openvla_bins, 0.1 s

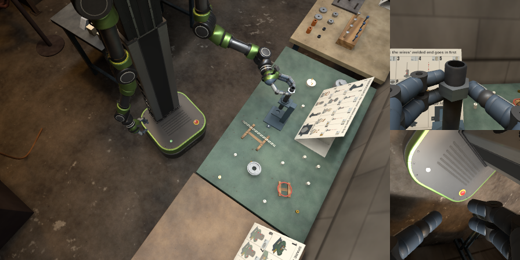R -328 -25 1548, 40 -1 92, -3 -100 0, 30, tips 0 -24 145, 12 23 146, -12 23 146. L 477 -200 1170, 75 63 -22, -66 71 -23, 22, tips 0 21 144, 12 -19 145, -12 -18 145. Base. Camera 2042, -2 -40 -92

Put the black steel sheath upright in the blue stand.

128 128 128 128 128 128 61 128 128 128 128 128 128 128 128 128 128 130 134 129 129 128 15 128 128 128 128 128 128 128 128 128 128 128 128
